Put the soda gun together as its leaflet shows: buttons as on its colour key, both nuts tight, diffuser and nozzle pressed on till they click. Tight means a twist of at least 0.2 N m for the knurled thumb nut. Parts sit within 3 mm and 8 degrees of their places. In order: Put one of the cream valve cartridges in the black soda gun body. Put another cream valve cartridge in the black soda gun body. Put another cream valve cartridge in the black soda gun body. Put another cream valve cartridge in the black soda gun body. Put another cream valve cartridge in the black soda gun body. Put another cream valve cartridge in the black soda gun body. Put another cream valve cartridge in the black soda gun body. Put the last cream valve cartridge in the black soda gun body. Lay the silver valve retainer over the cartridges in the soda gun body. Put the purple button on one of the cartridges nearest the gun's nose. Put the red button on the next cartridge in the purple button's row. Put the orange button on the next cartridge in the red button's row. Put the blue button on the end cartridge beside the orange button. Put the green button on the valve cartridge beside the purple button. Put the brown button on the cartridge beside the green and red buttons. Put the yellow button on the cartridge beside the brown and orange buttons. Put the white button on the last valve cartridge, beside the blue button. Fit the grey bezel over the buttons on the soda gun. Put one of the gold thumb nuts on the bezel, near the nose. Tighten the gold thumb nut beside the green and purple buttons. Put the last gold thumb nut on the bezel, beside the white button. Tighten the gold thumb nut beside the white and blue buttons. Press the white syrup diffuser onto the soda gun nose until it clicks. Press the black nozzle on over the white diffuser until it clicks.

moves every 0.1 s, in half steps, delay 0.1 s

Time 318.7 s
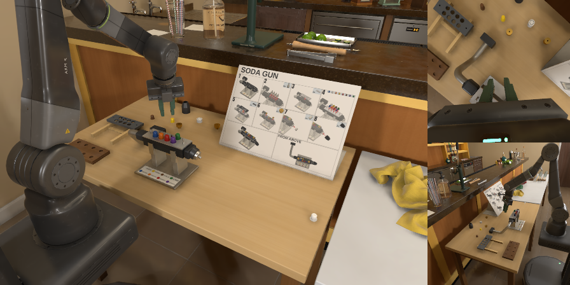C533 R460625483494597525597500525023e423504415

R457500592494500498500
R459498592494500498500
R459498592494500498500
R459500592494500498500
R459500592494500498500
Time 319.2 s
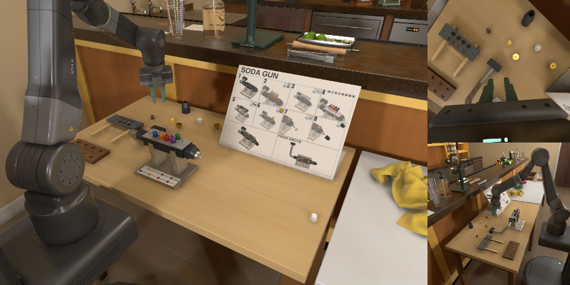C533 R449625509496598518597500525023e420510432

R460504590492500498500
R460514588492500498500
R461528585492500500500
R463544577492500498500
R469562566492500498500
